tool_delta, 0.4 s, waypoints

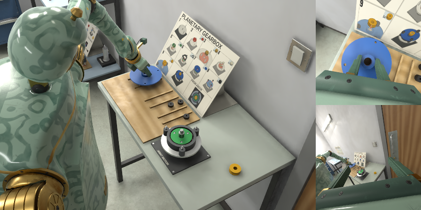R 140 549 267, 32 7 94, 94 6 -33, 110. L -52 1003 1287, 37 87 32, 64 1 -77, 39. Base. Camera 1867, 0 69 73, 100 0 0

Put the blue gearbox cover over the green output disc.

R500499500 L479633434501501500487 B500500500
